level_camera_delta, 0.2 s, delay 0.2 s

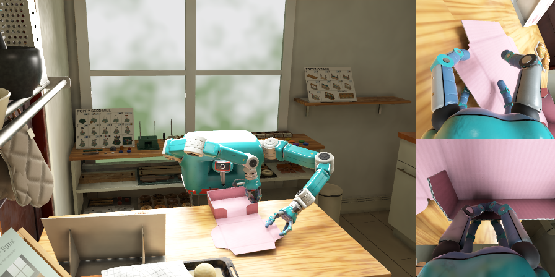R 245 826 1827, 15 99 2, 57 -10 81, 3, tips 0 -6 124, 7 0 123, 0 11 123, -11 0 123. L 306 842 1562, -71 50 -49, -42 -86 -28, 73, tips 0 43 123, 43 0 123, 0 -43 123, -43 0 123. Base. Camera 891, 0 27 96, 100 -2 0

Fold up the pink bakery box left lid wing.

R500507499500500500497t500506497i494500497m500495497r506500498 L501500500500500500501t500500500i500500500m500500500r499500500
